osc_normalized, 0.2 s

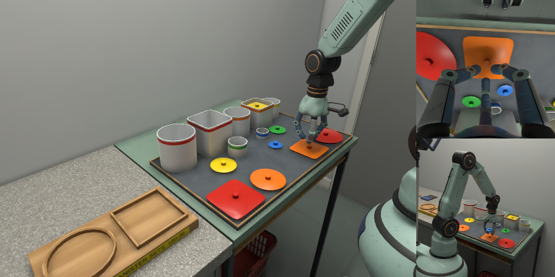R 322 -102 967, 1 -1 -100, 46 89 0, 22, tips 0 -18 146, 17 10 146, -16 10 147. Base. Camera -29 671 1393, 65 -59 -48, -68 -73 -3

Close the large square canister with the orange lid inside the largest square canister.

[-0.050, 0.013, -0.075, 0.000, 0.000, 0.000, 0.69, 0.000, 0.000, 0.000, 0.000, 0.000, 0.000, 0.000, 0.000, 0.000, 0.000, 0.000, 0.000]
